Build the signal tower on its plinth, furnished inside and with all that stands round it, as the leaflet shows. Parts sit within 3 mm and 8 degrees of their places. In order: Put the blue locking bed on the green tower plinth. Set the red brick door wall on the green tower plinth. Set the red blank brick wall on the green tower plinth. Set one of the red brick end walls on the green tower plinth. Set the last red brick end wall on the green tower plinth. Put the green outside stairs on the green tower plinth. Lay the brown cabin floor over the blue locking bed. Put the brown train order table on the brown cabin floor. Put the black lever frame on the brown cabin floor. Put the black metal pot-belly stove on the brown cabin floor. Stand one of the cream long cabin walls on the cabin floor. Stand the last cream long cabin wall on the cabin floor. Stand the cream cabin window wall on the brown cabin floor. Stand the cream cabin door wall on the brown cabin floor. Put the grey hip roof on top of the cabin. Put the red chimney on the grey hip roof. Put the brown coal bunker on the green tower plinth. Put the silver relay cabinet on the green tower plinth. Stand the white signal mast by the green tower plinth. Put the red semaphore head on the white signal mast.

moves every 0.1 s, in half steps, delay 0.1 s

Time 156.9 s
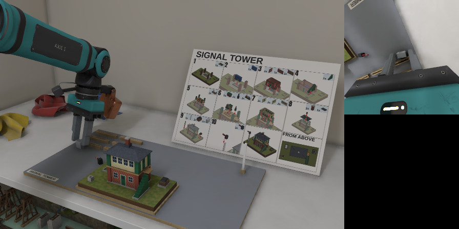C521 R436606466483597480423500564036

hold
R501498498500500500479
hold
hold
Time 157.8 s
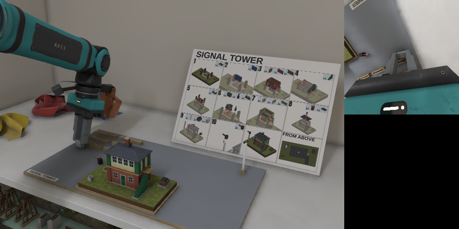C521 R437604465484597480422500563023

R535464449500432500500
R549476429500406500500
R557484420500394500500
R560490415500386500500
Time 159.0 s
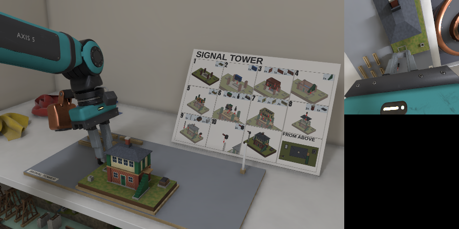C521 R462597430522597487449500414023

hold
hold
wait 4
R498502499500498500500
R498504499
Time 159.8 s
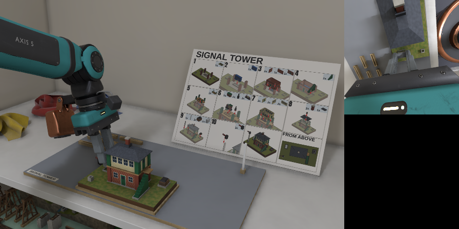C521 R463599429523597488455500410023

R498508499
R501508498
R501510498
R499508497
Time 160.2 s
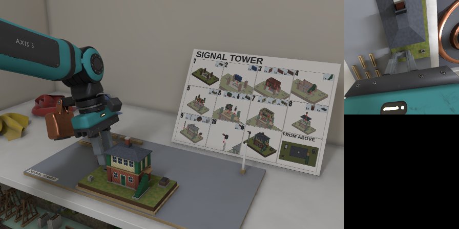C521 R463601429523597488456499410023

R498504499
hold
hold
R498498499500500500514
R498498499501500498505
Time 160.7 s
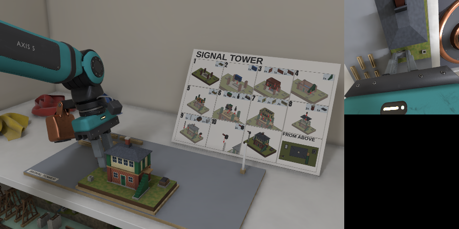C521 R463602429523597488456499410023

hold
hold
hold
hold
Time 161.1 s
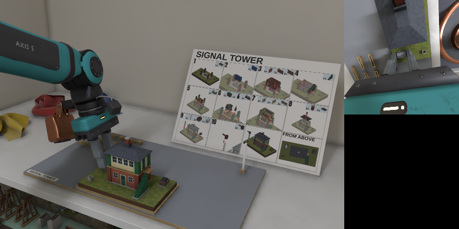C521 R463602429524596488456500410028

R501494498
R499476497
R501452498
R505418499502502501500
R514396499501508503500
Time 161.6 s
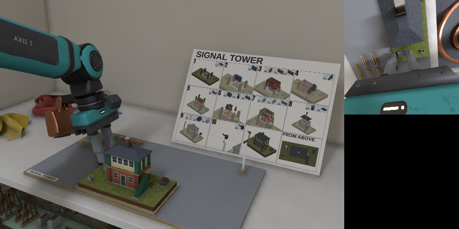C521 R464597429524596489456500410028

R533402499502520504500
R557426501502532504500
R589462504503548507500
R615486506505562508500
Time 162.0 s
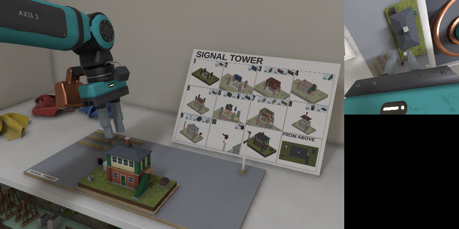C521 R470581429520597487445501417028

R633498507507572509500
R640500506510576506500
R640500506511576504500
R639502508511576504500
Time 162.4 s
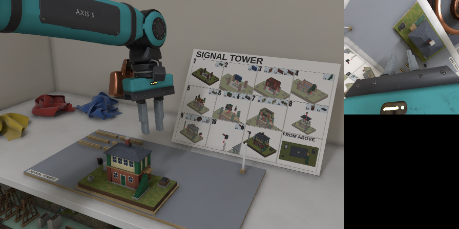C521 R494581431508599486414500448028

R640502511512576503500
R642502512512576500500
R643500510513576498500
R641500509513574498500
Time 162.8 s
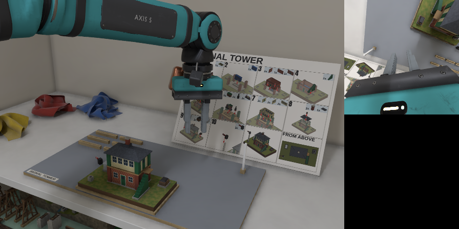C521 R519581433500600491400500494028

R634502510511570497500
R619504510509564496500
R588514508508548495500
R554520504505530496500
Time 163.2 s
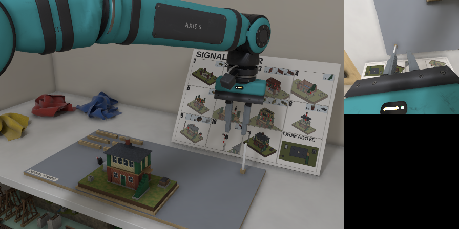C521 R545583435499600499408499539028

R523516500
hold
R500500500501500498500
hold
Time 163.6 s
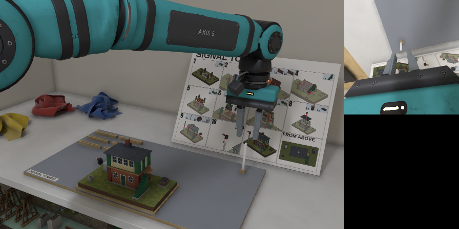C521 R548585436500600500410500544028

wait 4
R496496500
R496494500
hold
hold
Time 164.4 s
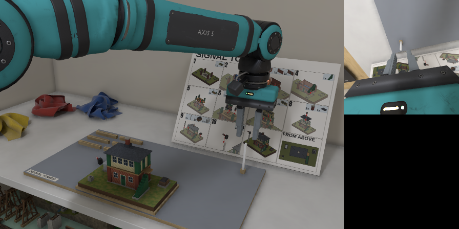C521 R548585436500600500410500544028

hold
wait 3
R495516492500502500487
R492534486
R494546487
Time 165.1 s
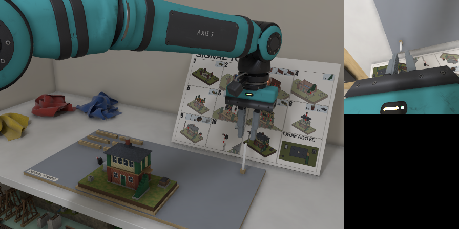C521 R548588435500600500411500545015

R495542492
R497528498
hold
hold
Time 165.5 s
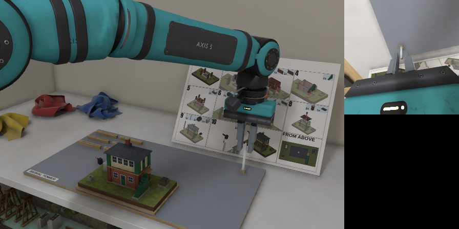C521 R547594434500600500411500545015

R498496499
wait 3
R498496499500500500485
hold
hold
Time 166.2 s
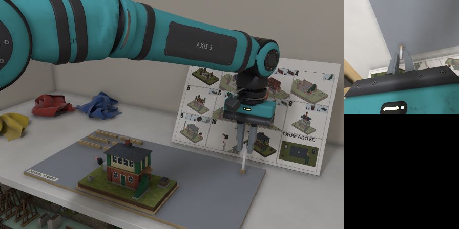C521 R547594434500600500411500545009

hold
R497494498
R497486498
R497470498
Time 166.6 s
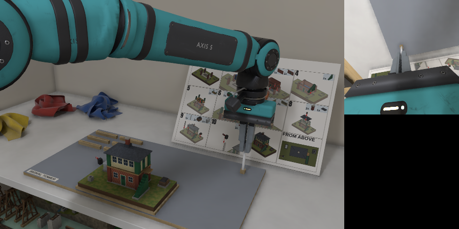C521 R547594434500600500411500545004

R496452500
R481434496500508500500
R457422491500520500500
R421420484500538500500
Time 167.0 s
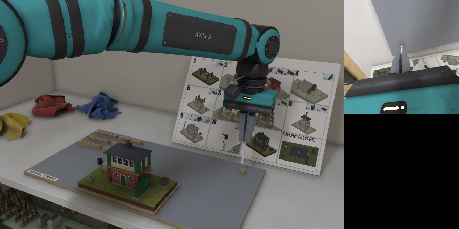C521 R546586434500600500412500547004

R388430478500552500500
R366444474500564500500
R356452473500568500500
R354454472500570500500
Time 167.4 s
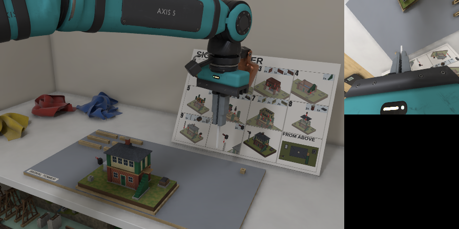C521 R526574430500600500432500573004

R354452472500570500500
R355452470499570502500
R354452472499568502500
R356452473499568502500
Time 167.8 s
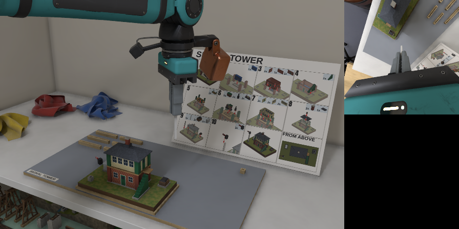C521 R501566425500600500469500595004

R354452472500570500500
R357452471500570500500
R360454473500568500500
R375468475501560503500
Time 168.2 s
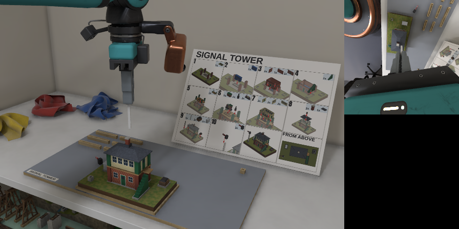C521 R475558420501600500512500599004

R399490482501548503500
R428532485501534503500
R454582491499522502500
R471618494499514502500
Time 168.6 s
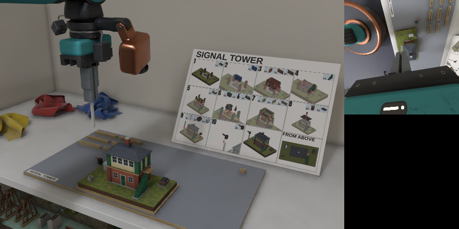C521 R458559417500600500540500592004

R484630495
R492614498
R497588498
R498554499
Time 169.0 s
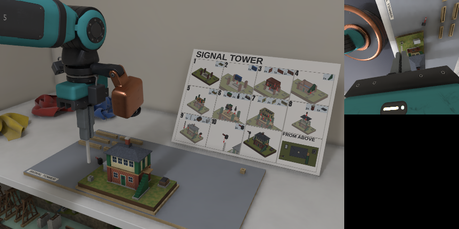C521 R455581417499600499544501590004

R499526497
hold
hold
hold
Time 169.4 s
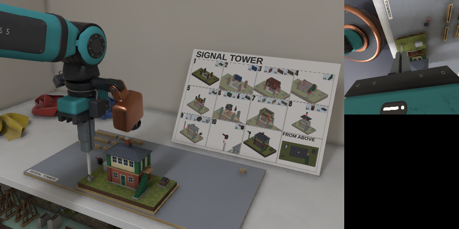C521 R455586416500600500544500590004

hold
hold
hold
R501498498
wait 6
R498502499500502500500
R498506499
R498508499
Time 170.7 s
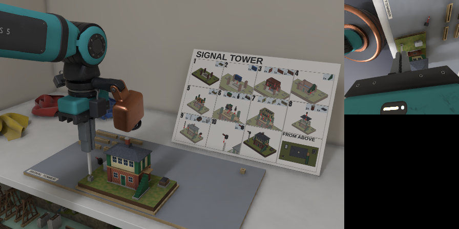C521 R455586416500600500544501590004

R498510499
R499512497
R499514497
R501512498
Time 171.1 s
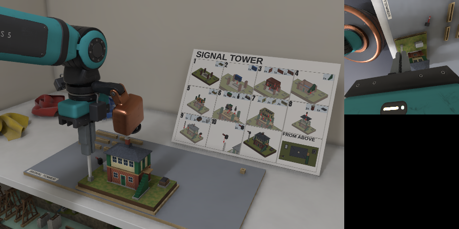C521 R455588417499600500545501590004

R500510500
hold
hold
R498500499501500498518
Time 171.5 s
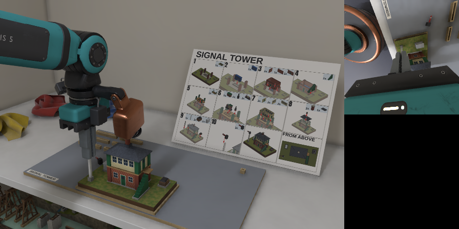C521 R456590417499600499545501590004

hold
hold
hold
R499494497
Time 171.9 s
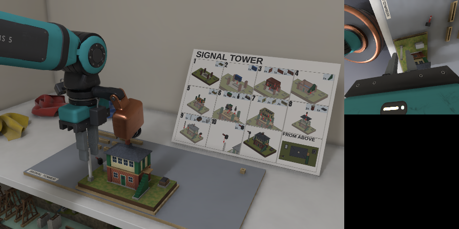C521 R455590417500600500545500590022

R499476497
R498456499500496500500
R498442508500474500500
R499446518500448500500
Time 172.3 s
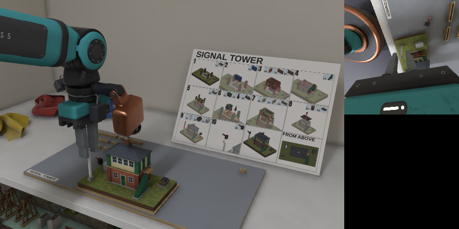C521 R455587417500600500544500590022

R499468530500416500500
R497490536500396500500
R497508540500384500500
R497514540500380500500
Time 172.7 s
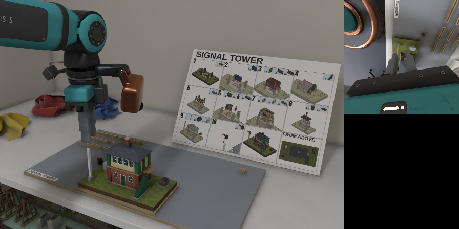C521 R455581421500600500501500600022

R497516540502380501500
R496516537502380501500
R498516538502380501500
R497518540500380500500
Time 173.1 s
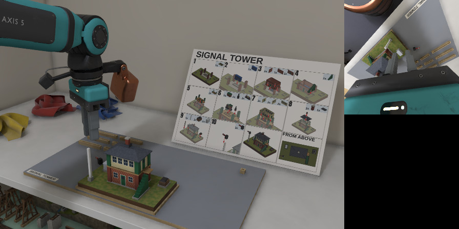C521 R455584429500600500433500574022

R497516540500380500500
R497518540500380500500
R497518540502380501500
R497524540502382501500
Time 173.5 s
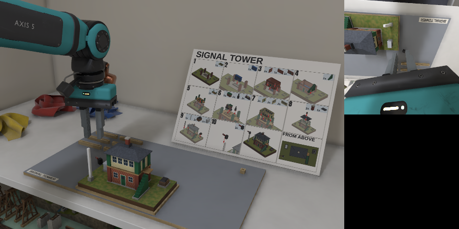C521 R454587436501600500400501508022

R497544536500392500500
R499562530500408500500
R498568520500438500500
R498558508499468502500
